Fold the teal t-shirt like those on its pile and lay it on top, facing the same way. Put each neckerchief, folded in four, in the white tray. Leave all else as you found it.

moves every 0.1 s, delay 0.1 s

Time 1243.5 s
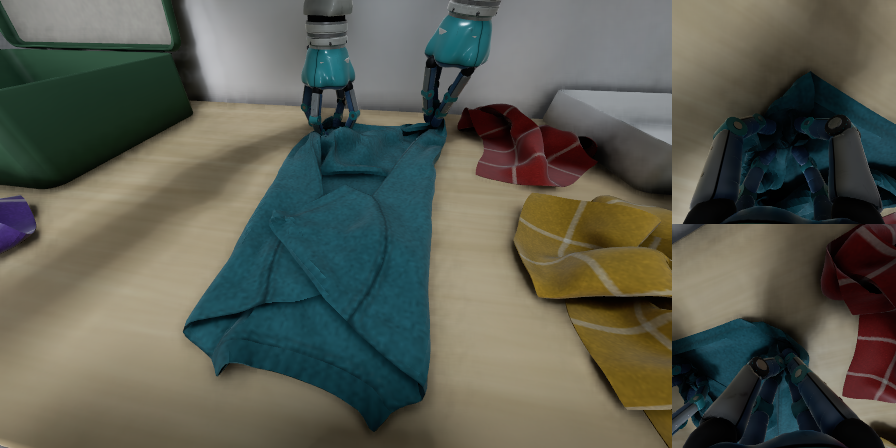C542 R543533356496599513526514404000t500499623i506500628m500510629r494500627e588471291 L499541362502600503547496588030t500523621i520500620m500480620r479500620e455478303 E505542

Lt500494498i493500498m500507498r507500498
Lt500484493i479500490m500521490r521500490
Lt500477487i469500479m500531479r532500479
Lt500480488i473500481m500527481r527500481
Lt500485491i477500484m500523484r524500484
Lt500485491m500523484
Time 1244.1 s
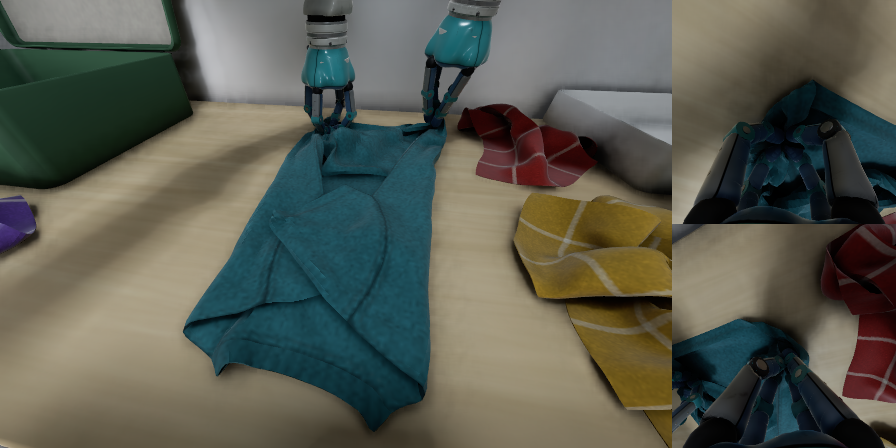C542 R543533356496599513526514404000t500499623i506500628m500510629r494500627e588471291 L499541362502600503546496588007t500511617i509500616m500490616r490500616e455478303 E505542

Lm500524483
Lt500484490i476500482m500525482r525500482
Lt500483489m500525481r525500481
Li475500481m500526481r526500481
Lm500526480
Lt500482488i475500480r526500480
hold
Li474500479m500527479r527500479
hold
hold
hold
Lt500481487
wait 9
L500497500
L499494500
L499490500
L498487500
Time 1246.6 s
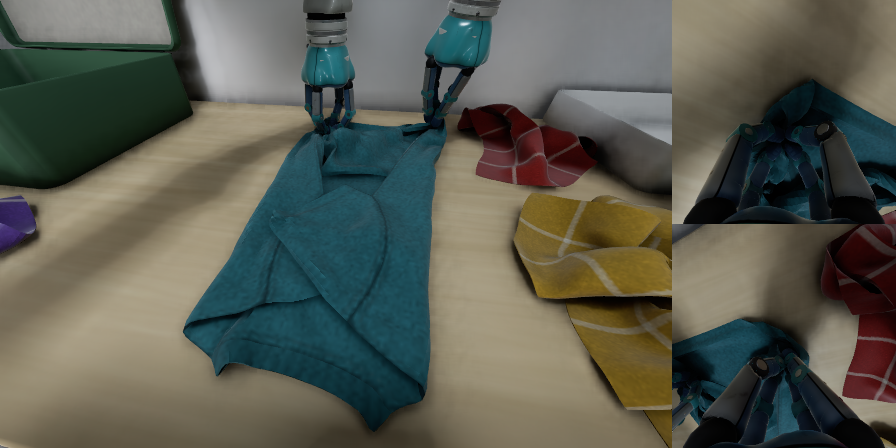C542 R543533356496599513526514404000t500499623i506500628m500510629r494500627e588471291 L499540362502600503546496588007t500511619i508500618m500490619r490500618e455477303 E505542

L498485501
L498484501
L497485501
L497486500
L499489500
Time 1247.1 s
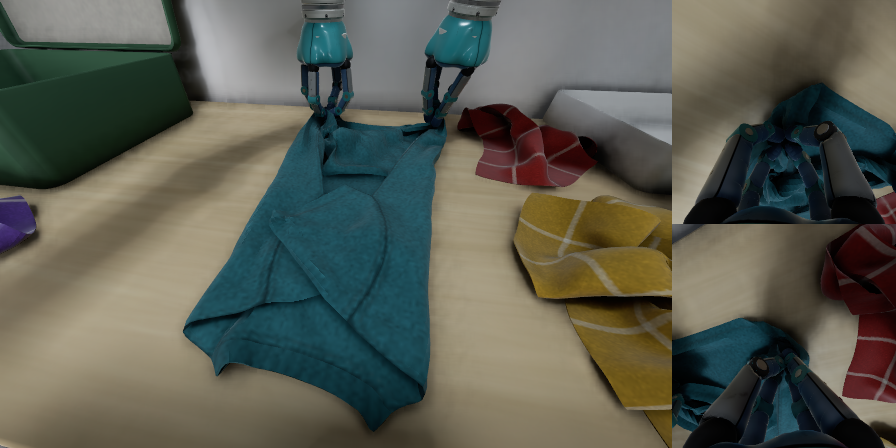C542 R543533356496599513526514404000t500499623i506500628m500510629r494500627e588471291 L498533363502600503546496588006t500511619i508500618m500490619r490500618e452473304 E505542

L499492500
L499495499
hold
hold
hold
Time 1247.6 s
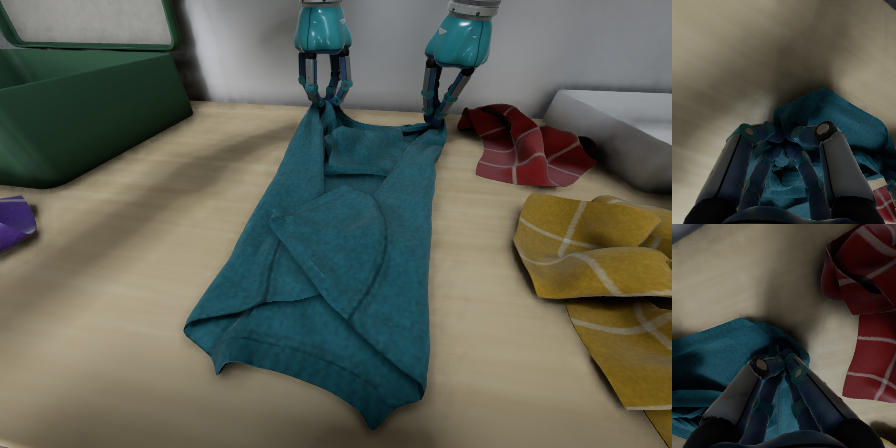C542 R543533356496599513526514404000t500499623i506500628m500510629r494500627e588471291 L497530363502600503546496588006t500511619i508500618m500490619r490500618e451472304 E505542

R500495498 L497496499500501500500
R499491496500499500500 L493493499500503500500
R499487495500498500500 L489490498501505500500e482501505
R499485493500497500500 L487488497501506500500
R499482492500497500500 L485486496501508500500
R498481491500496499500 L484485496501508499500
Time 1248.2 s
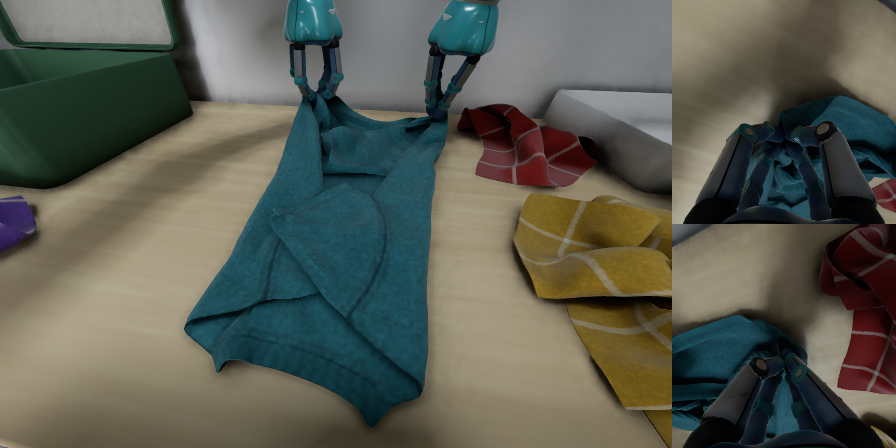C542 R542528354495599513529514405000t500499623i506500628m500510629r494500627e590468291 L493527363502600504552495585006t500510619i508500618m500490619r490500618e444471306 E505542

R498480491501496499500 L484484495501508499500
R498481490500497500500 L485483494501508500500
R499482489500497500500 L488483493501508500500
R499481489500497499500 L488482492501507499500
R498481489500497499500 L488482491501505499500
